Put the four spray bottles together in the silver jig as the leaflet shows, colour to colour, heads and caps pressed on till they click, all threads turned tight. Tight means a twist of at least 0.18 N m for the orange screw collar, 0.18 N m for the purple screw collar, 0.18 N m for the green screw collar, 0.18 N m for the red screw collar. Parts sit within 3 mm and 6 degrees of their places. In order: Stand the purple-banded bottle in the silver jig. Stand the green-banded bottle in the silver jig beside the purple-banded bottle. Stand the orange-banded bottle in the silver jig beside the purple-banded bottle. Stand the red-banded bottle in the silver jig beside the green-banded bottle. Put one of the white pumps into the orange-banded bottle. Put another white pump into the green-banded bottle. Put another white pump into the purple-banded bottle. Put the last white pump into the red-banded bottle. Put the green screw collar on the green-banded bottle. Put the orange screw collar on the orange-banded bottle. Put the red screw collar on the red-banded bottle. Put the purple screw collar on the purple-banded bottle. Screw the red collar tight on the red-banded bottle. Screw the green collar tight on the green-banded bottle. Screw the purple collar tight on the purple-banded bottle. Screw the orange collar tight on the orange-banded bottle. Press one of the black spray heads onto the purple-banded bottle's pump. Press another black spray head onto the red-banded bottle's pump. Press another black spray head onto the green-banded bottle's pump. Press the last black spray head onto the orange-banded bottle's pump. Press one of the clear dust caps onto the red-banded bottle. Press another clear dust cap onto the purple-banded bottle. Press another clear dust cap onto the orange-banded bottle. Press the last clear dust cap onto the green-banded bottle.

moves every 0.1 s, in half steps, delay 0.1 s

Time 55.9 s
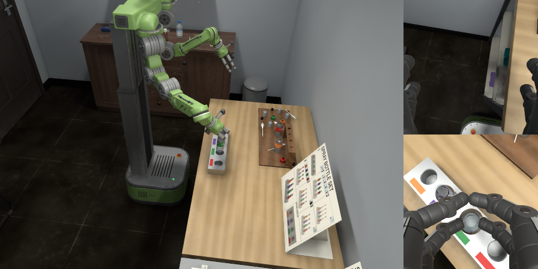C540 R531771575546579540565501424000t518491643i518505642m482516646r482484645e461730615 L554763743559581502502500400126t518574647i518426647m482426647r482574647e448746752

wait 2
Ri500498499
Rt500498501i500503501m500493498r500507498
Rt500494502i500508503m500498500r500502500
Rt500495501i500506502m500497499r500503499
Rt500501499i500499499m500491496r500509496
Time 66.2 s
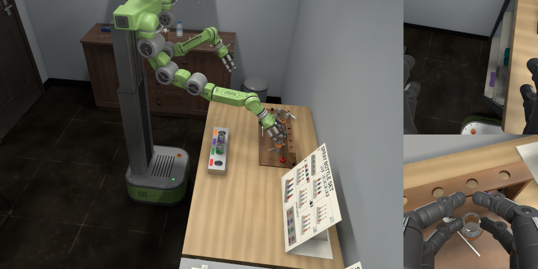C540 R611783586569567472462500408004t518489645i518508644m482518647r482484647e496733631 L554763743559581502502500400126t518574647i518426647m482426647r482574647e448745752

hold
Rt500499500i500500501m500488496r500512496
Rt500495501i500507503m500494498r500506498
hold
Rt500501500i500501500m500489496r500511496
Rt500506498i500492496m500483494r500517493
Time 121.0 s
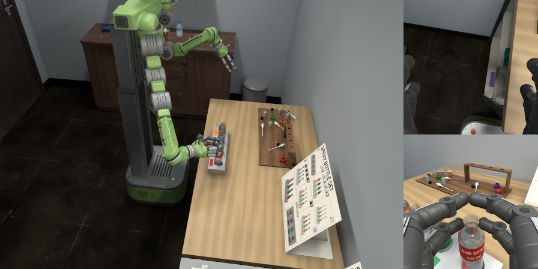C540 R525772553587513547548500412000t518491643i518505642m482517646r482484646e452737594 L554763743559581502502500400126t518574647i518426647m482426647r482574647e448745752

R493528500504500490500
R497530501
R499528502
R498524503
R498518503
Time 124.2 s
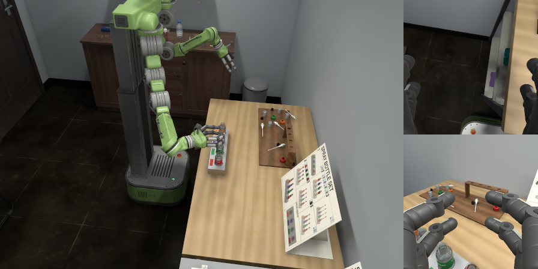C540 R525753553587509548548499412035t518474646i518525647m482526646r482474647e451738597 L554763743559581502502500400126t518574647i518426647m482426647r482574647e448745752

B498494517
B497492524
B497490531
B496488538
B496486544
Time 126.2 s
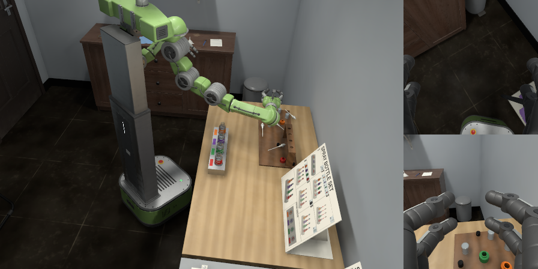C540 R605753649516509598599499484035t518474646i518525647m482526646r482474647e527738621 L473763790535581547580500440126t518574647i518426647m482426647r482574647e401745710

B493475578
B493476575
B493477571
B494478567
B494480563
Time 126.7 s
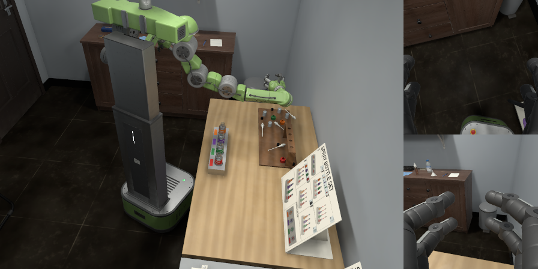C540 R609753690488509599599499512035t518474646i518525647m482526646r482474647e542738640 L443763787520581555594500465126t518574647i518426647m482426647r482574647e396745690

B495482558
B495484552
B495485546
B496487540
B497489534
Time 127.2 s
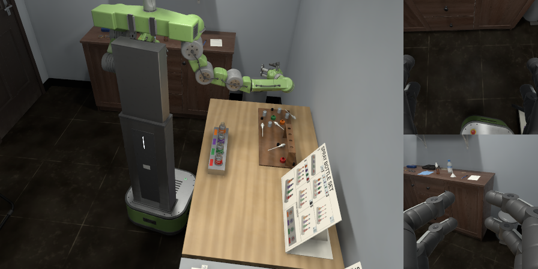C540 R605753719468509594595499532035t518474646i518525647m482526646r482474647e549738655 L423763781509581558599500485126t518574647i518426647m482426647r482574647e396745677

B497491527
B498494520
B499496513
B499498506
hold
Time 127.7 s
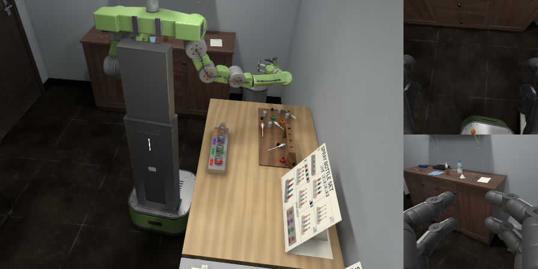C540 R602753730461509591592499540035t518474646i518525647m482526646r482474647e551738661 L415763777504581559600500493126t518574647i518426647m482426647r482574647e397745672

hold
hold
hold
hold
R498500499 L498502499
R497510498e500512500 L497512498e500512500
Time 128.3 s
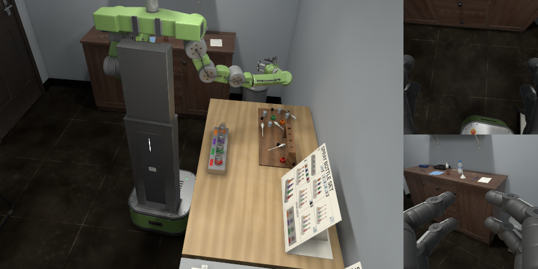C540 R602753730461509591592499540035t518474646i518525647m482526646r482474647e551738661 L415763777504581559600500493126t518574647i518426647m482426647r482574647e397746672

R497524498e500528500 L497526498e500528500
R497538498e500540500 L497540498e500540500
R498548499e502542501 L498550499e499544497
R498550499e502544501 L498552499e499546497
R498544499e502544501 L498546499e500546500
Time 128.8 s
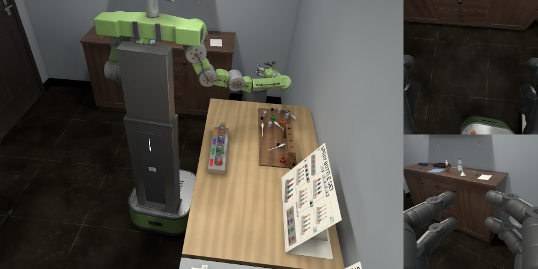C540 R602763730461509591592499540035t518474646i518525647m482526646r482474647e551748661 L415773776504581558600500493126t518574647i518426647m482426647r482574647e396756672

R497540498e500544500 L498540499e500544500
R497538498e500542500 L497538498e500542500
R497540498e500542500 L497540498e500542500
R498538499e502542501 L498540499e501542503
R498528499e500540500 L498530499e501540506
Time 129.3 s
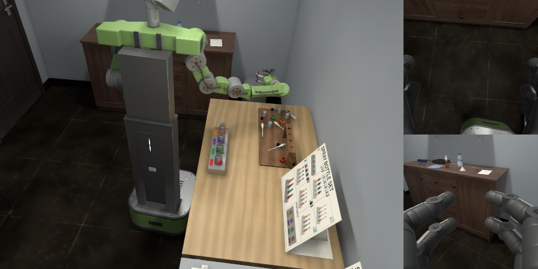C540 R602775730461509591592499540035t518474646i518525647m482526646r482474647e551760661 L415785776504581559600500493126t518574647i518426647m482426647r482574647e396768672

R498512499e500524500 L498514499
hold
hold
hold
hold
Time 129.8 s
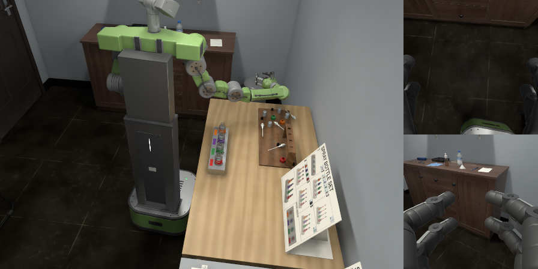C540 R602778730461509591592499540035t518474646i518525647m482526646r482474647e551763661 L415788777504581559600500493126t518574647i518426647m482426647r482574647e397771672

R500498496500498496500t500498500i500502500m500501500r500499500
R504496490500496488500t500493500i500508500m500507500r500493500
R508494484499494478500t500488500i500513500m500513500r500488500
R513492475498492468500t500485500i500515500m500516500r500484500
R518488467498488454500i500511500
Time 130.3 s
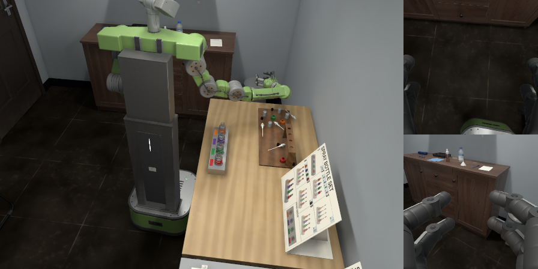C540 R603778728459512590590491542048t518468646i518532647m482531647r482469647e553761660 L415788777504581559600500493126t518574647i518426647m482426647r482574647e397771672

R525486459497486444500
R529484452498482435500
R532482449498478431500
R533482447496474430500
R533486447495472429500
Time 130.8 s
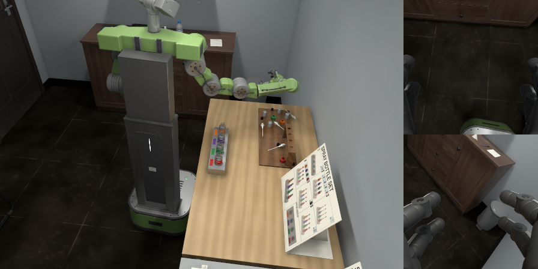C540 R612775715460539583561444556070t518457646i518542647m482543647r482457647e561752657 L415788777504581559600500493126t518574647i518426647m482426647r482574647e397771672

R534486446494468430500
R534486446493464435500
R533488447492460436500
R533492447490456437500
R534492446487454440500
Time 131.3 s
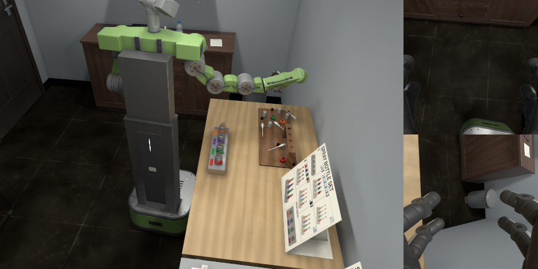C540 R622773700469567567496428570070t518457646i518542647m482543647r482457647e566743655 L415788777504581559600500493126t518574647i518426647m482426647r482574647e397771672

R534492446487450445500
R534494446486446447500
R534496446484444450500
R534498446482442453500
R534500446480440457500
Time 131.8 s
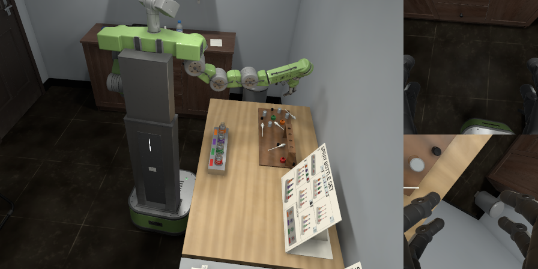C540 R632773685479587544432455558070t518457646i518542647m482543647r482457647e570734655 L415788777504581559600500493126t518574647i518426647m482426647r482574647e397771672

R534502446478438460500
R536502445474438465500
R536506445473436472500
R536508445473434476500
R534508446472436480500
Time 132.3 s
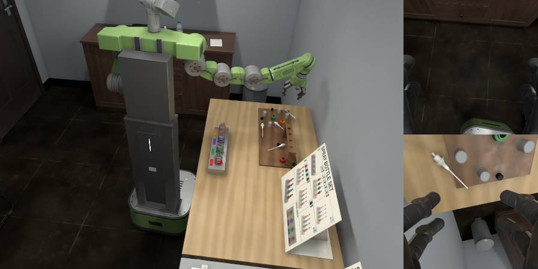C540 R643774669491599514401489511070t518457646i518542647m482543647r482457647e575734656 L415788777504581559600500493126t518574647i518426647m482426647r482574647e397771672

R532508449471440482500
R525506459476448485500
R520504468481460488500
R514504478486474492500
R506504487491484495500
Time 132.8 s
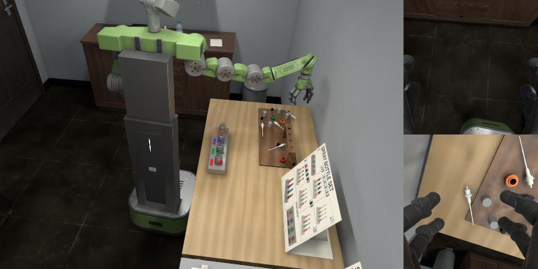C540 R651776656502600491406499465070t518457646i518542647m482543647r482457647e575734657 L415788777504581559600500493126t518574647i518426647m482426647r482574647e397771672

R501500494496492495500
hold
Re500490500
Re500486500
hold
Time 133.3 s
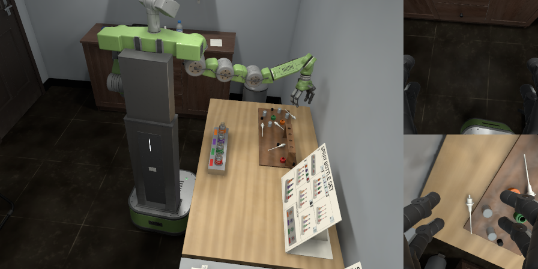C540 R652777655505599489408500460070t518457646i518542647m482543647r482457647e575735657 L415788777504581559600500493126t518574647i518426647m482426647r482574647e397771672

hold
R497498498500500500500
hold
R496502500t500503500i500497500m500497500r500503500
R496524502t500509500i500492500m500492500r500508500
R500550504t500512500i500488500m500488500r500512500
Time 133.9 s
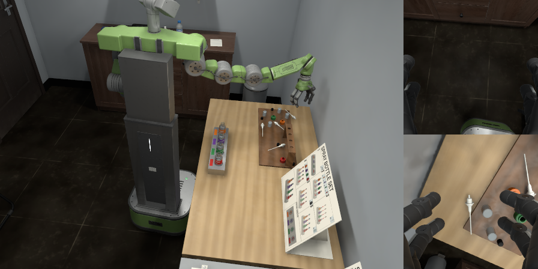C540 R652779656504599489408499461064t518460646i518540647m482540647r482460647e574735658 L415788777504581559600500493126t518574647i518426647m482426647r482574647e397771672

R500570504500498500500t500512500i500488500m500488500r500512500
R499576506t500512500i500488500m500488500r500512500
R499568506501498498500t500501500i500498500m500498500r500502500
R498552503t500505499i500492498m500492498r500508498
R497528501t500504500i500496500m500496500r500504500
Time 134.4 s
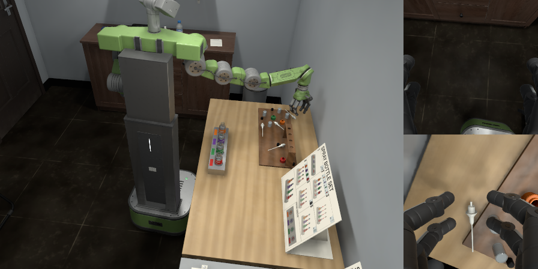C540 R653796657504599489409499459039t518473646i518527647m482528647r482472647e573740658 L415788777504581559600500493126t518574647i518426647m482426647r482574647e397771672

R498508499t500502499i500496499m500496499r500504499
Rt500505499i500492498m500492498r500508498
Rt500499500i500500501m500500501r500500501
R497500498t500503500i500496500m500496500r500504500
R497512498t500499501i500503501m500502501r500498501
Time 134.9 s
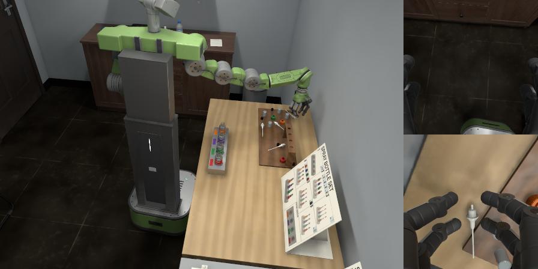C540 R653799657505599489409500459027t518478646i518521646m482521646r482479646e573741658 L415788777504581559600500493126t518574647i518426647m482426647r482574647e397771672

R498524496500498500500t500502500i500496499m500497499r500504499
R498528496t500499501i500502501m500502501r500498501
R497528498
R496522500i500503501
R497516498r500499500
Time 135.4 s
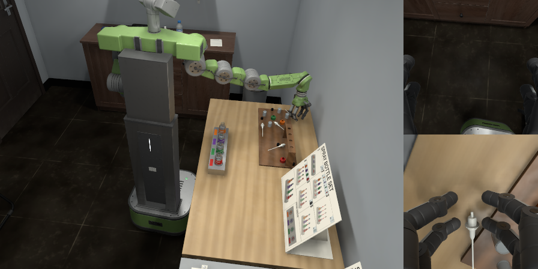C540 R653806657504599489409499459028t518477647i518521647m482522647r482478647e573741658 L415788777504581559600500493126t518574647i518426647m482426647r482574647e397771672

R497508498
hold
hold
Rt500503500i500497500m500497500r500503500
Rt500505500i500494500m500495500r500505500
Rt500505500m500495500r500505500
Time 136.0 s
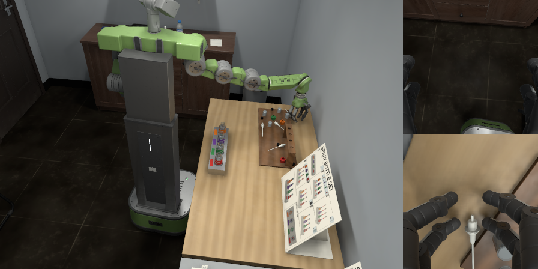C540 R653808657505599489409500459026t518479647i518521647m482521647r482479647e573741658 L415788777504581559600500493126t518574647i518426647m482426647r482574647e397771672

Rt500505500i500494500m500495500r500505500
Rt500505500i500494500m500495500r500505500
Rt500505500i500494500m500495500r500505500
Rt500505500i500494500m500494500r500505500
Rt500505500i500494500m500494500r500505500
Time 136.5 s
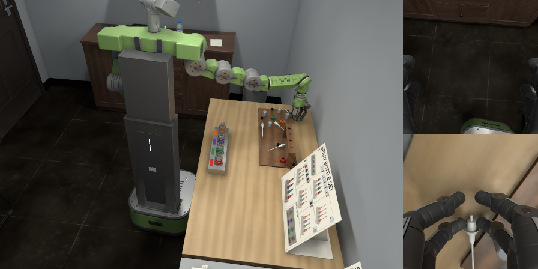C540 R653808657505599489409500459009t518487647i518512647m482513647r482487647e573741658 L415788777504581559600500493126t518574647i518426647m482426647r482574647e397771672

Rt500505500i500494500m500497500r500502500
Rt500505500i500494499m500500499r500500499
Ri500498499m500497499r500503499
Rt500503498i500495497m500491497r500508497
Rt500502498
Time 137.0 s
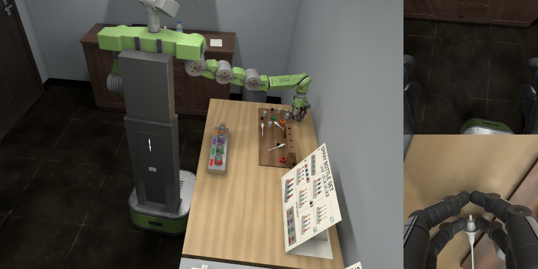C540 R653808657505599489409500459000t518493647i518507647m482512647r482487647e573741658 L415788777504581559600500493126t518574647i518426647m482426647r482574647e397771672

Rm500492497
hold
hold
R496484500
R496468500
R494448499
